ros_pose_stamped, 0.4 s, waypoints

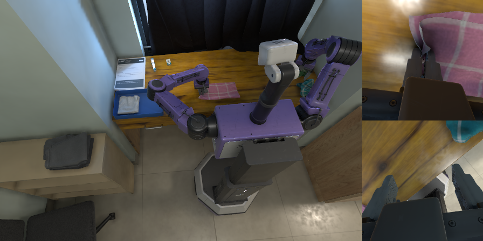R 437 -410 169, 0 -1 -100, -57 -82 1, 84. L 484 162 13, 0 -4 -100, -1 -100 4, 9. Base. Camera -342 318 1179, 47 0 -88, -8 -100 -4
right_pose: {position: {x: 0.4369, y: -0.4096, z: 0.1687}, orientation: {x: 0.953, y: -0.301, z: -0.001, w: 0.003}}
right_gripper: {position: 0.0838}
left_pose: {position: {x: 0.4842, y: 0.1621, z: 0.0133}, orientation: {x: 1.000, y: -0.004, z: 0.001, w: 0.020}}
left_gripper: {position: 0.0086}
base: {forward: 0.0000, left: 0.0000, turn_left: 0.000}

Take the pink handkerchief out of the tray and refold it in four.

right_pose: {position: {x: 0.4379, y: -0.4093, z: 0.1684}, orientation: {x: 0.953, y: -0.301, z: -0.002, w: 0.003}}
left_pose: {position: {x: 0.4850, y: 0.1629, z: 0.0239}, orientation: {x: 1.000, y: 0.001, z: 0.000, w: 0.007}}
left_gripper: {position: 0.0058}
base: {forward: 0.0002, left: 0.0000, turn_left: 0.000}
